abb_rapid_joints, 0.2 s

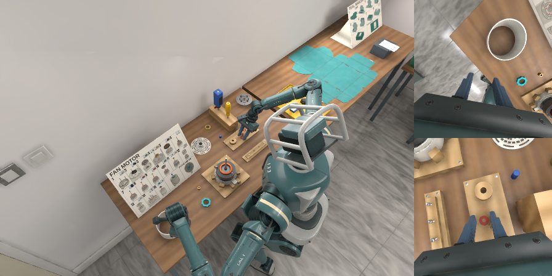R joints 78 73 -100 115 -86 50 -39, 398 -246 810, 12 43 -89, 96 -27 0, 31. L joints 122 93 -110 122 -85 101 -128, 320 414 961, 0 0 -100, 39 -92 0, 43. Torso joints 341. Base. Camera -11 625 2147, 35 -46 -82, -83 -56 -4
T_ROB_R: MoveAbsJ [78.1,73.4,-99.8,115.4,-85.7,50.1,-38.7], vmax, fine, tool0;
T_ROB_R: g_MoveTo 31.1;
T_ROB_L: MoveAbsJ [121.6,93.4,-109.8,121.8,-85.3,101.0,-128.0], vmax, fine, tool0;
T_ROB_L: g_MoveTo 42.7;
Set_torso [340.7];
Set_base [0.0,0.0,0.0];

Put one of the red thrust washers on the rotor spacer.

T_ROB_R: MoveAbsJ [77.7,73.2,-99.9,115.2,-85.9,49.7,-38.7], vmax, fine, tool0;
T_ROB_L: MoveAbsJ [121.7,93.4,-109.8,121.8,-85.2,101.1,-128.0], vmax, fine, tool0;
Set_base [-0.1,0.0,0.0];
